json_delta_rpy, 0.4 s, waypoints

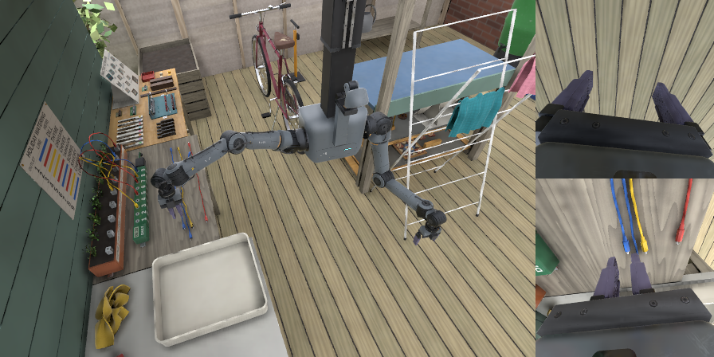R 306 -842 889, 17 2 -98, -12 99 0, 22. L 491 392 441, 0 0 -100, 0 100 0, 94. Base. Camera 1202 -511 1976, -67 8 -74, 20 98 -9

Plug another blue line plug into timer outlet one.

{"right": {"position": {"x": -28.9, "y": -8.2, "z": -68.6}, "rotation": {"roll": 0.1, "pitch": -0.2, "yaw": 1.4}}, "left": {"position": {"x": 3.4, "y": 0.0, "z": 1.1}, "rotation": {"roll": 0.0, "pitch": -0.2, "yaw": 0.0}}, "base": {"forward": 1.8, "left": 0.0, "turn_left": 0.0}}
